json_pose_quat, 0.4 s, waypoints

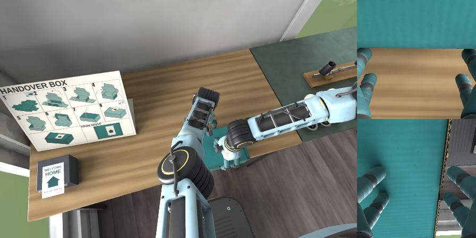R 360 -22 871, -3 0 -100, -100 3 3, 71, tips 19 -44 131, 19 43 131, -19 43 131, -19 -44 131. L 513 24 846, 0 0 -100, 4 100 0, 105, tips 19 61 131, 19 -60 131, -19 -61 131, -19 61 131. Base. Camera 231 214 1607, 40 -14 -91, -28 -96 2
{"right": {"position": [0.360, -0.022, 0.871], "rotation": [0.010, 0.695, -0.718, -0.010], "gripper": 0.071, "thumb": [0.019, -0.044, 0.131], "index": [0.019, 0.043, 0.131], "middle": [-0.019, 0.043, 0.131], "ring": [-0.019, -0.044, 0.131]}, "left": {"position": [0.513, 0.024, 0.846], "rotation": [0.000, 0.018, 1.000, -0.001], "gripper": 0.105, "thumb": [0.019, 0.061, 0.131], "index": [0.019, -0.060, 0.131], "middle": [-0.019, -0.061, 0.131], "ring": [-0.019, 0.061, 0.131]}, "base": [0.000, 0.000, 0.000]}

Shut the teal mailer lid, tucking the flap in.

{"right": {"position": [0.359, -0.022, 0.883], "rotation": [0.014, 0.697, -0.717, -0.016], "gripper": 0.074, "thumb": [0.019, -0.045, 0.131], "index": [0.019, 0.045, 0.131], "middle": [-0.019, 0.045, 0.131], "ring": [-0.019, -0.043, 0.131]}, "left": {"position": [0.524, 0.025, 0.896], "gripper": 0.079, "thumb": [0.019, 0.047, 0.131], "index": [0.019, -0.046, 0.131], "middle": [-0.019, -0.047, 0.131], "ring": [-0.019, 0.047, 0.131]}}
